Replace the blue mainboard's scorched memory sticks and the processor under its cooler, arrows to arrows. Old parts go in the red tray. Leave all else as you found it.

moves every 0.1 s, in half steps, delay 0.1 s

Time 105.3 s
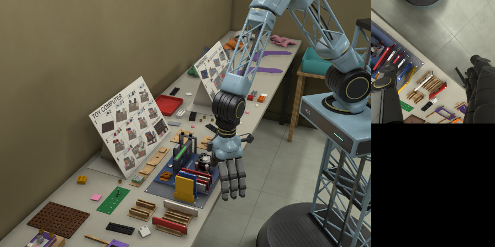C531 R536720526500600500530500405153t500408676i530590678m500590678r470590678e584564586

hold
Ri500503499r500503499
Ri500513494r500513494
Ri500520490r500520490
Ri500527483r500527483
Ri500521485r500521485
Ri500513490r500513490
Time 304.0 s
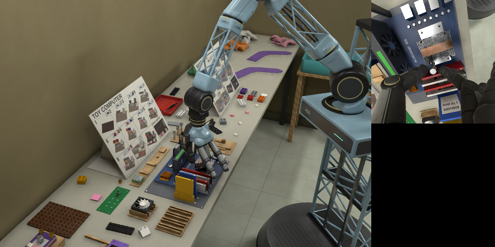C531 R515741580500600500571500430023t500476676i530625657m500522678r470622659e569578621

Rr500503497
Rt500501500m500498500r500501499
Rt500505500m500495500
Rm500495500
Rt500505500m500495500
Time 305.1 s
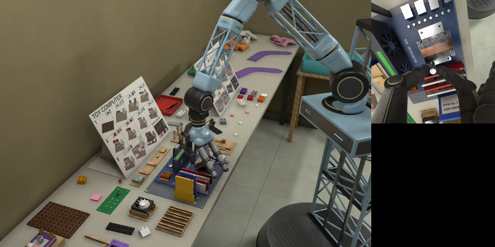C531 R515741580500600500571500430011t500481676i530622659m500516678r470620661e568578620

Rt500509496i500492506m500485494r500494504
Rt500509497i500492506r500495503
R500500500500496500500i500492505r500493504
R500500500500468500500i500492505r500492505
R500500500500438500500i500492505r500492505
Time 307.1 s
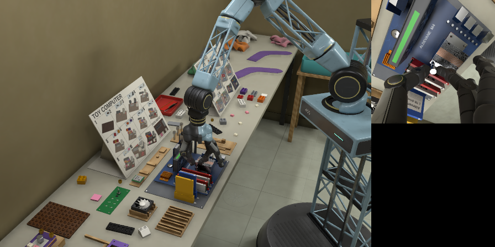C531 R515740579500600500599500512010t500482675i530595676m500516678r470594677e568584635

R502474501t500507497
R499448504500502500500
R498424513500506500500
R497420540500518500500
R495432569500530500500
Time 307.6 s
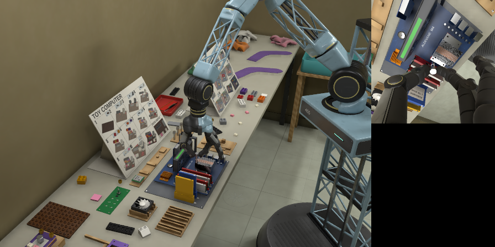C531 R514726582500600500600500509011t500482675i530595676m500516678r470594677e577575638

R494460591498540499500
R493484602498546499500
R491498608500548500500
R492500610501548498500
R494504608501548498500
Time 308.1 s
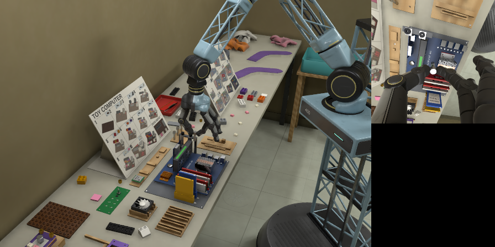C531 R513719605500600500596500473011t500482675i530595676m500516678r470594677e587570645

R492508607502548501500
R492518604502548501500
R493528602503546500500
R492542600501544498500
R493550595502542501500e488532539
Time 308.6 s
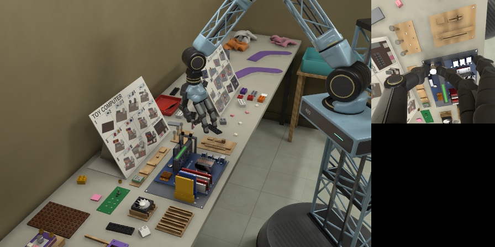C531 R511723634501600500575500434011t500482675i530595676m500516678r470594677e590571653

R496556592502540501500e484536538
R495556589502538501500
R494552581502536501500
R495546569502532501500
R497534540502518501500
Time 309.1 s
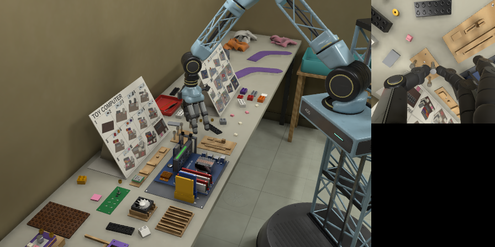C531 R509739660501600500543500410011t500482675i530595676m500516678r470594677e584583664

R500522513
R500508500
R500500497500500500500
hold
hold
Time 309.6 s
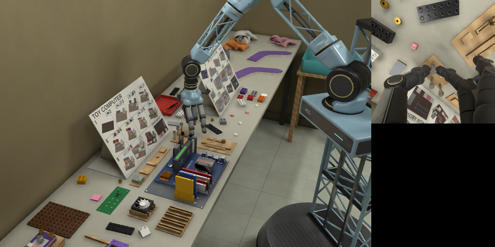C531 R509743664500600500538500407011t500482675i530595676m500516678r470594677e583585665

R501500498
R501504498498500499500
R500508500496500499500
R500512500496500499500
R500512500
R501512498
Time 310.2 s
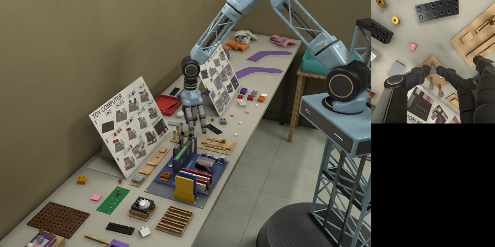C531 R509745663501600497538497407011t500482675i530595676m500516678r470594677e583587667

R500510500
R502510501
hold
R501502498
hold
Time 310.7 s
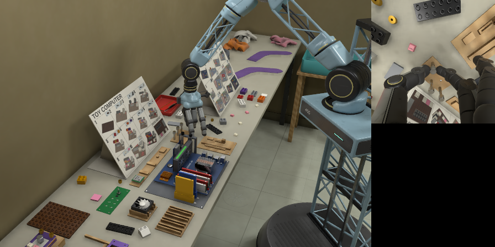C531 R509747664501600498538497407011t500482675i530595676m500516678r470594677e582588668

hold
Rt500505498m500491497
R500498500t500502499m500497499
Rt500499500m500501500
R500500500
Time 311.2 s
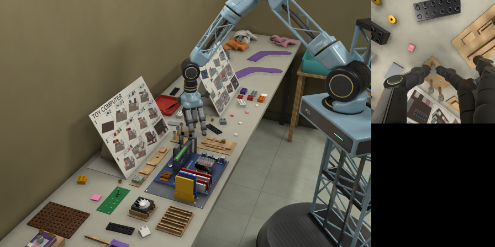C531 R509747663501600498538497407013t500481675i530595676m500517678r470594677e582588668

Rt500499500
R500496500t500499500m500500499
R500488500t500497500m500503500
R500480500t500495500m500504500
R500476500t500497500i500504498m500504500r500504498
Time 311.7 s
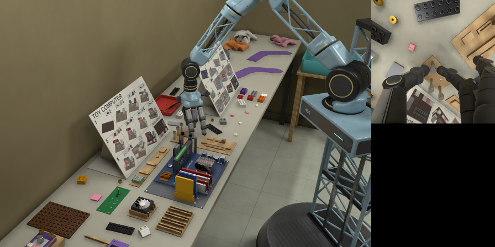C531 R509745663501600498538497407019t500478676i530595676m500520678r470594677e583587667

R500478500i500515492r500516491
R500488500t500499500i500520488r500520488
R500496500i500519488r500516490
Ri500515489r500513491
Rr500510492
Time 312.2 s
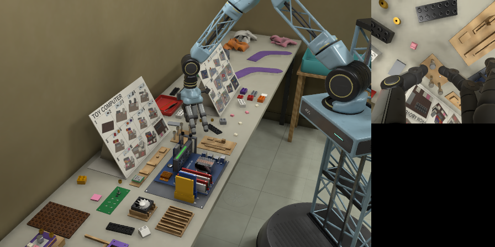C531 R509742664501600498538497407023t500476676i530618662m500522678r470616664e584585667

R501498496t500498500i500506495m500502500r500508494
R503486482500496500500t500494500m500505500r500505496
R507468465500490500500t500491500m500508500
R511450443500482500500t500489500i500501499m500510500
R517442425500478500500t500489500m500511500r500502498
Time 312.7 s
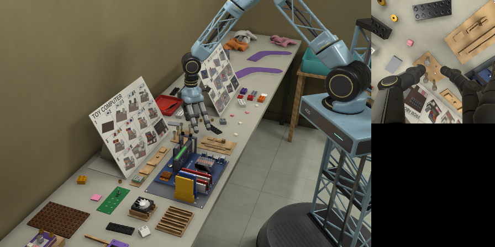C531 R510737658501600498543497410035t500470676i530624658m500528678r470623659e586582665

R518444413500474500500t500488500m500512500
R518454406498472499500t500488500m500512500
R519472399498470499500t500488500m500512500
R520486397498470499500t500489500m500510500
R520494397500470500500m500507500
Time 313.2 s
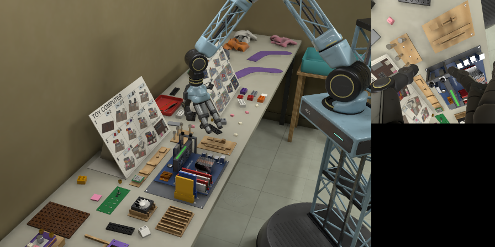C531 R515726633501600498564498423070t500453676i530624657m500546678r470623659e590572654

R520500397500470500500
R521508396500468497500
R521516396498468499500
R520528400500470500500
R520536404500472500500
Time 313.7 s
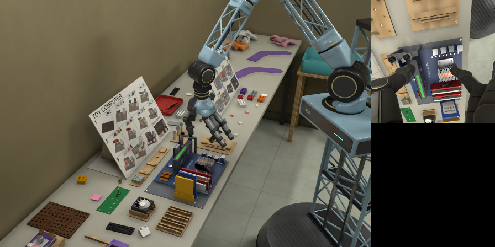C531 R521729603502600499585498448080t500447676i530624657m500551678r470623659e583570640

R518540413498476499500
R513538430498480499500
R509530459500488500500
R504522485
R500510500
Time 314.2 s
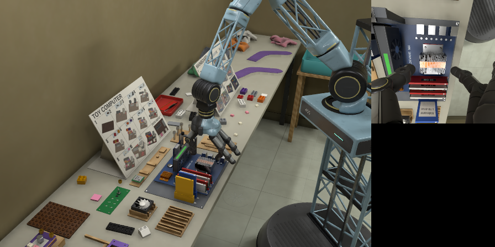C531 R524738587503600500592497461080t500447676i530624657m500551678r470623659e574575632

R499502502497500500500
R500500500
hold
R500502500
R500516500
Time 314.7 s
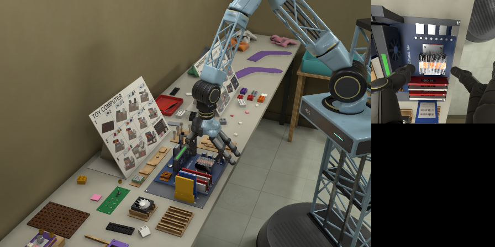C531 R524738587503600499592497461080t500447676i530624657m500551678r470623659e574576633

R499532502500498500500
R500538500
R500532500
R500518500502498501500
hold
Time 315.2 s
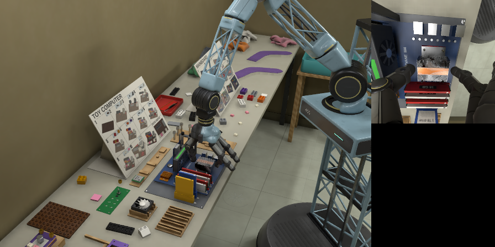C531 R524746587503600499593497462080t500447676i530624657m500551678r470623659e569580631

R500500500500500500500
hold
Rt500502500m500498500r500502498
R500498500t500505500m500495500
R500496500
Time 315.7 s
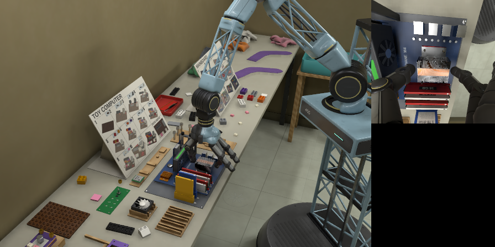C531 R524746587503600499593497462077t500449676i530624657m500549678r470622659e569580631

R500498500t500505500m500495500
Rt500505500m500495500
Rt500505500m500495500
Rt500505500m500499500
Rt500503499i500499501m500495499r500502498
Rt500508499i500495504m500485498r500499501
R500498500t500513497i500493506m500477495r500495504
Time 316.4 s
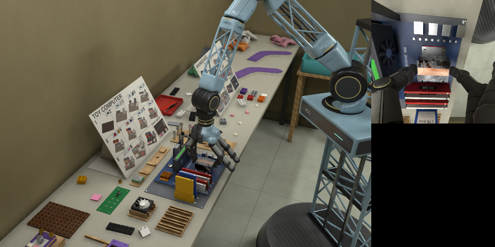C531 R524746587503600499593497462067t500455676i530624657m500545678r470622660e569580631

R500492500t500515497i500492506m500476495r500492506
R500482500t500516497i500492506m500476495r500492506
R500472500i500492506r500492506
R500466500i500492505r500492505
R498462496i500492505r500493504e522482511
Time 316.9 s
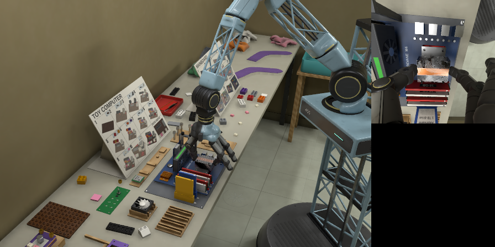C531 R524742587503600499593497463064t500455676i530612667m500543678r470611668e572577632

R491446478i500492505r500495503e523478502
R483432457i500492505r500494503e524476491
R478420443i500492504r500494503e523474482
R476418439i500492504e521474478
R472422431i500494503r500495502e512480474
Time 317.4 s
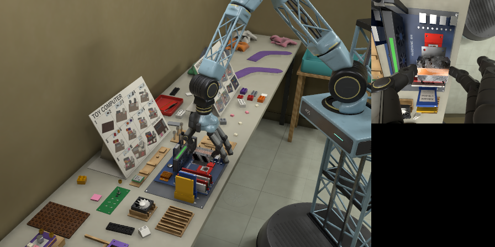C531 R520725578503600499593497463064t500455676i530599674m500543678r470601674e579570629

R469434424e501492468
R465458413r500496502e481508458
R462482404500502500500e465522451
R460496397
R460500397
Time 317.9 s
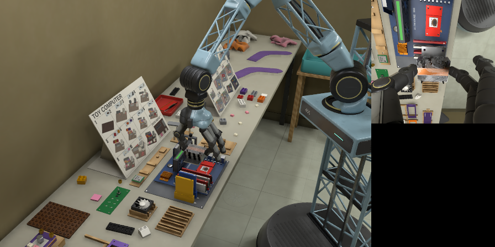C531 R511713555503600499592497462064t500455676i530595676m500543678r470595676e573573617

R460504400
R461514403
R465540413
R471564426
R474580435
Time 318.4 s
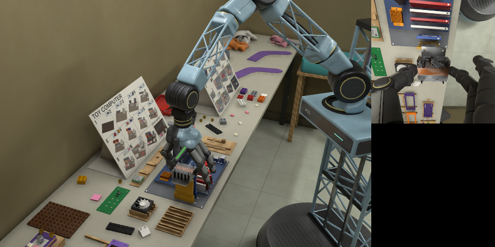C531 R501719529504600500592497462064t500455676i530595676m500543678r470595676e559587601

R476584442
R480580447
R484570455
R489550474
R498532493
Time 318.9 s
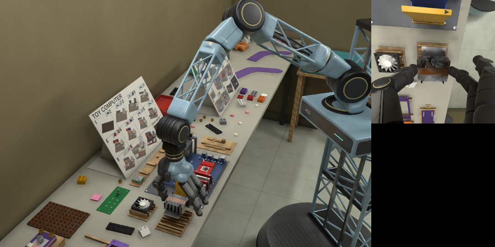C531 R495740514504600500592496462064t500455676i530595676m500543678r470595676e550604589

R500512503
hold
R500498500
hold
hold
R499502502
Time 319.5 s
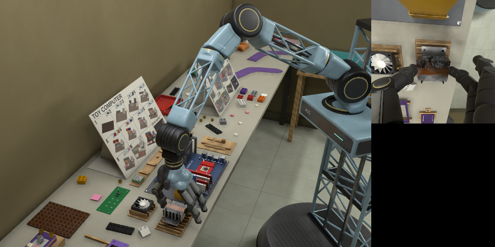C531 R495743514503600499592497462064t500455676i530595676m500543678r470595676e549604588

R499508502
R499510502
R500510500
R500508500
R502506501
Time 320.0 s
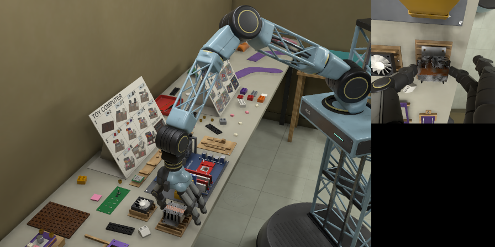C531 R494745515503600499592497462064t500455676i530595676m500543678r470595676e549606588

R500504503
R500504500
R500504500
R500498500
hold
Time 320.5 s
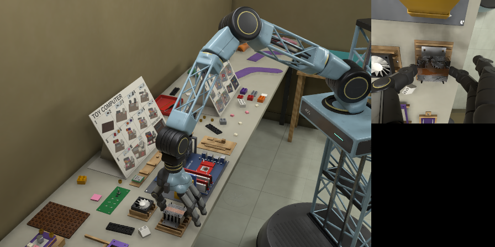C531 R494746515503600499592497462064t500455676i530595676m500543678r470595676e548607588

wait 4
Rt500514498m500478496
Rt500506499m500490498
Rt500499500m500500501
R500500500m500501500
hold
R502496501t500499500m500501500
R502480501t500498500m500501500
R500466500t500494500i500506497m500505500r500505497
R500460500t500492500i500516491m500506500r500517491
